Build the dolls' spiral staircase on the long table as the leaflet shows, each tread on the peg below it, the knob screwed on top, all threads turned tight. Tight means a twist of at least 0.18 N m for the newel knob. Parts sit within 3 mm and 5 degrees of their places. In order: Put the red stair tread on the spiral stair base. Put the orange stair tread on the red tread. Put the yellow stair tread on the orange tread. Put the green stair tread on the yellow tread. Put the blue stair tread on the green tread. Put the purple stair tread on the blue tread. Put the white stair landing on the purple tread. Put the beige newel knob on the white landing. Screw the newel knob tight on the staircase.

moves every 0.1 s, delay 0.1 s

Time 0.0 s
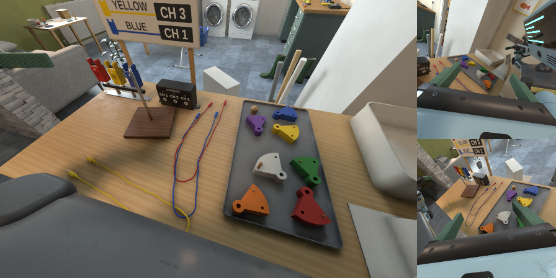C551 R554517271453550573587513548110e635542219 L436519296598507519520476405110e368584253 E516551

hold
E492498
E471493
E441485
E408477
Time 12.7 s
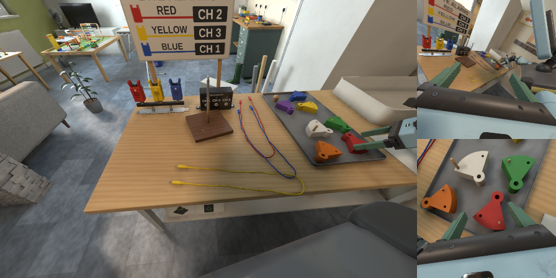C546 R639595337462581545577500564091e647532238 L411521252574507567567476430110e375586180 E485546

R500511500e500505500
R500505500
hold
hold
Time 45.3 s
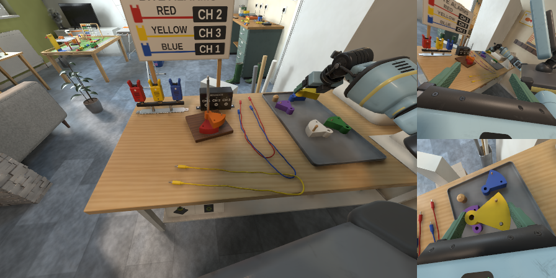C546 R611577401505578563600499492089e619549292 L411521252574507567567476430110e375586180 E485546

R443481488500498501500
R443481488500497500500e492492508
R443480489e488492510
R443480488499498500500
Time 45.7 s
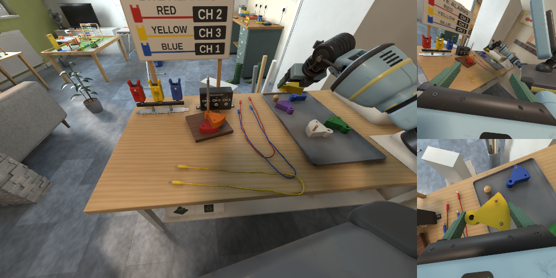C546 R586568396503577563600499495089e617547294 L411521252574507567567476430110e375586180 E485546

R443480488499498501500
R444480489500497500500
R443480489
R442480488500498500500
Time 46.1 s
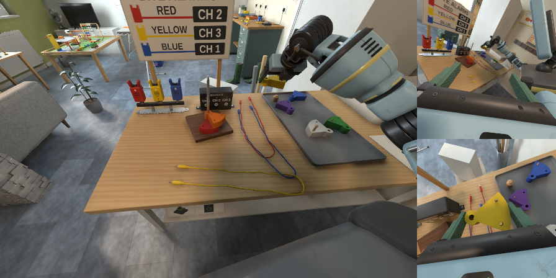C546 R561560391501577563600500499089e608544300 L411521252574507567567476430110e374586180 E485546

R443480488500498500500
R443480488500497500500
R444480489
R444480489500498500500
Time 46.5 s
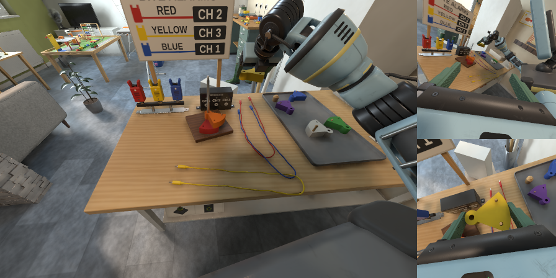C546 R536551386499578563600500502089e595541307 L411521252574507567567476430110e375586180 E485546

R444480488500498500500
R446481488500498500500
R450482489500498500500
R462486492500498500500
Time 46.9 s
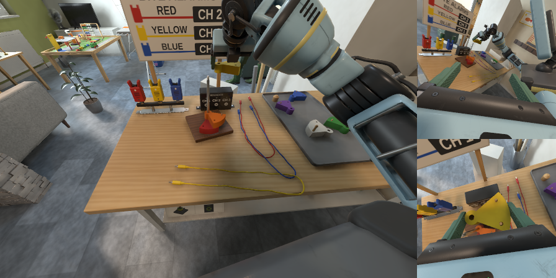C546 R513543381497578563600500504089e577535312 L411521252574507567567476430110e375586180 E485546

R475491495
R489496498
hold
R500500500
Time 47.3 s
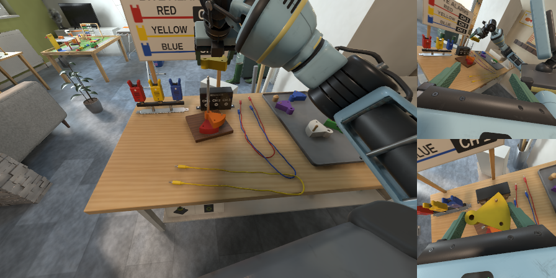C546 R503539380497578563600500506089e566531312 L411521252574507567567476430110e375586180 E485546

hold
hold
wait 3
R502501496
R503502492
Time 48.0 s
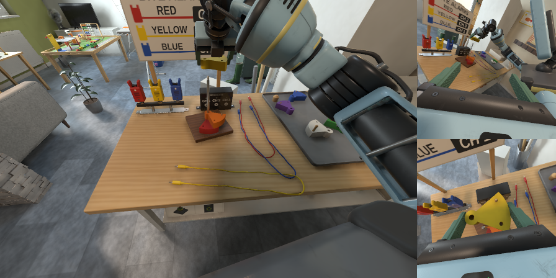C546 R503539379496578563600500506089e566531312 L411521252574507567567476430110e375586180 E485546

R505504489500499500500
R506506487e515504499
R505508489e513504499
R503508494
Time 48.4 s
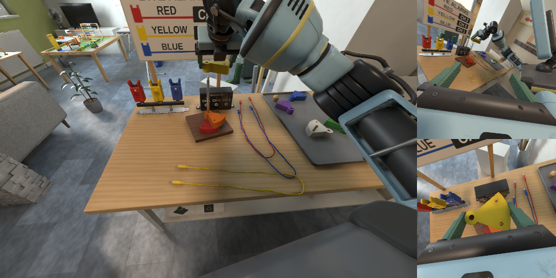C546 R505541375496577563600500507089e571533312 L411521252574507567567476430110e375587180 E485546

R501509497
R500507499
R500506500
R500504500
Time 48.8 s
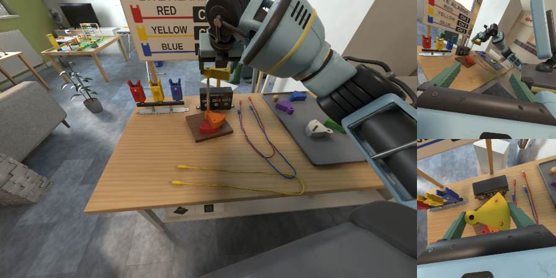C546 R506545373496578563600500507089e573535312 L411521252574507567567476430110e375587180 E485546

hold
hold
hold
R500502500
R500506500501500500500
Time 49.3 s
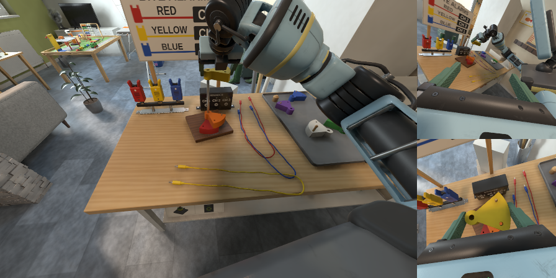C546 R506546373496578563600500507089e573535312 L411521252574507567567476430110e375587180 E485546

R500513500
R500520500
R500528500
R500533500
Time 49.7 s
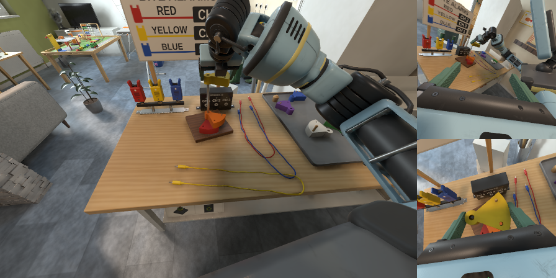C546 R506551373496577564600500507089e575539312 L411521252574507567567476430110e375587180 E485546

R500535500
R500535500
R500535500
R500533500
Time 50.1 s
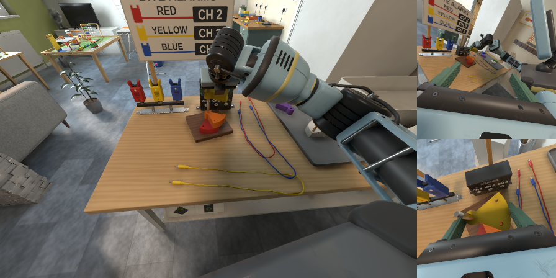C546 R506566373496577564600500507089e577547312 L411521252574507567567476430110e375587180 E485546

R501529500
R500522500
R500515500
R500510499500501500500
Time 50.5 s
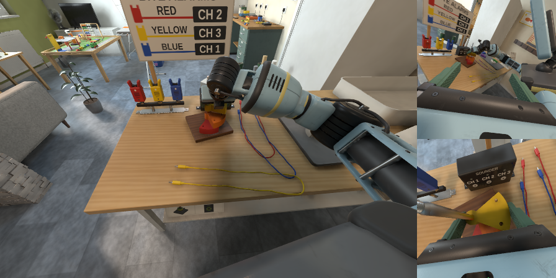C546 R506579373496577564600500507089e579553311 L411521252574507567567476430110e375587180 E485546

R501506499500502500500
R500504500
R500503500
hold
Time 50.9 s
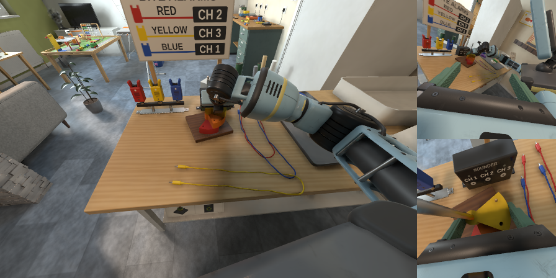C546 R506582373496577564600501505089e578555310 L411521252574507567567476430110e375587180 E485546

hold
R500503500499500499521
hold
hold
hold
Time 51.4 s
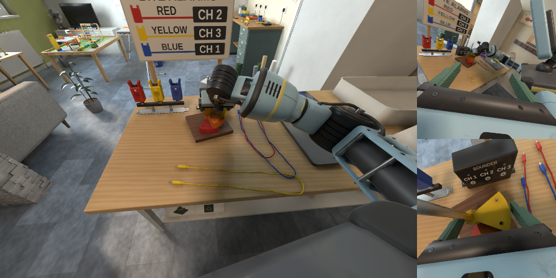C546 R506582373496577563600500505108e578555310 L411521252574507567567476430110e375587180 E485546

hold
hold
R500495495
R502489488500500500497
R506482480
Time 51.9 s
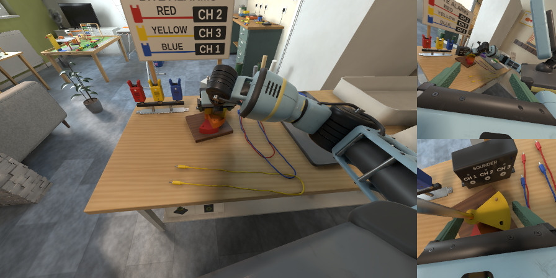C546 R506582372497577563600500505110e578555310 L411521252574507567567476430110e375587180 E485546

R512480476500500500484
R526484480500499500500
R541492487500498500479e544493488
R554500493499497500500e553496481
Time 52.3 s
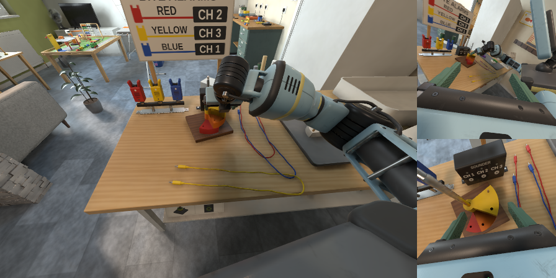C546 R512574363496577564600500506092e586553309 L411522252574507567567476429110e375587180 E485546

R561503496499497500475
R563506498499497500500
R564506498499496500485
R563505498499496500500
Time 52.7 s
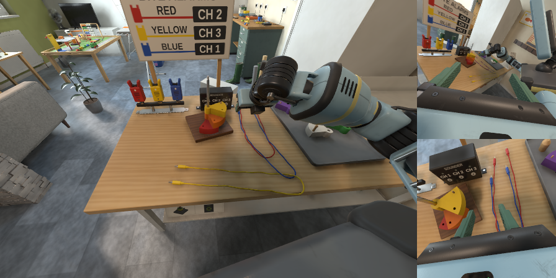C546 R537575361493578563599500510053e610552298 L411521252574507567567476429110e375587180 E485546

R563505498499497500500
R563506499499497500500
R563506499499497500500
R563505498499497500500
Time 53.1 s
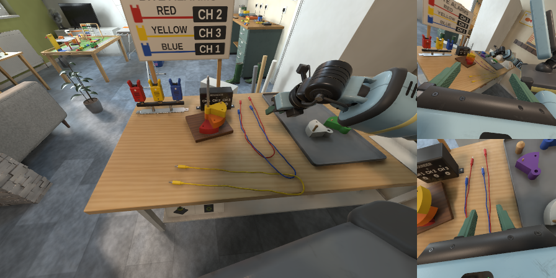C546 R565577360490578561599500516043e630549280 L411521252574507567567476429110e375587180 E485546

R564505498499496500500
R563505498499496500500
R563505499500497500500
R563505499500497500500
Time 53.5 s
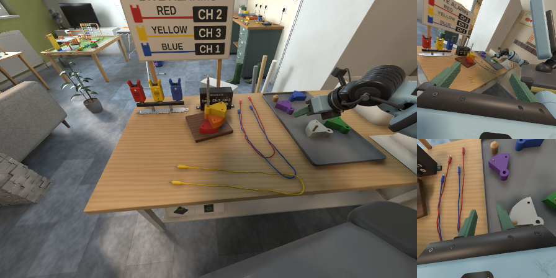C546 R593580359487579559598500521043e641542262 L411521252574507567567476429110e375587180 E485546

R563506498499497500500
R563506498499496499500e505494483
R563505499500496499500e504498487
R560505499500497500500
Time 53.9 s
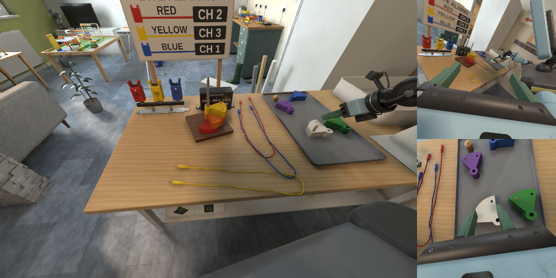C546 R620582359484580558597500526043e645536251 L411521252574507567567476430110e374586180 E485546

R556504499500497500500
R541505498
R528503499500498499500
R513502500
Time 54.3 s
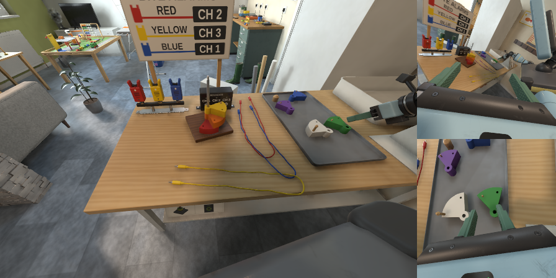C546 R644584358482580557595501530043e645537250 L411521252574507567567476430110e374586180 E485546

R504500500
hold
hold
R499506501
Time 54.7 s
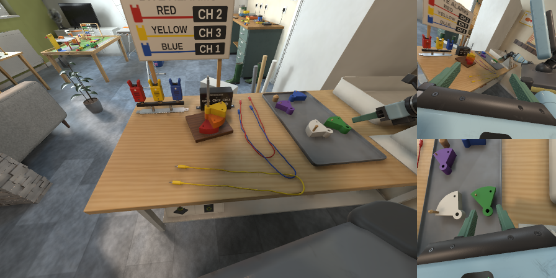C546 R647584358482580557595500531043e645537250 L411521252574507567567476430110e375586180 E485546

R499512503
R498520505
R498525506
R498527504
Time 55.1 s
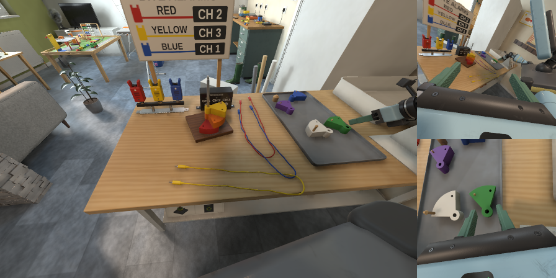C546 R647589359482580557595500531043e644538252 L411521252574507567567476430110e375586180 E485546

R500524502
R500518500
R500511500
R500505500
